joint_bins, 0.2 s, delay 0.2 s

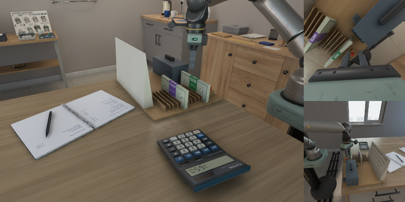R joints -94 -51 -89 105 -52 81 53, 455 -220 100, 1 0 -100, -60 -80 0, 26. Torso joints 463. Base. Camera 913 376 350, -37 -79 -49, -90 44 -1

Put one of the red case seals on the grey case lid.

125 122 134 139 122 128 115 61 129 128 128 128
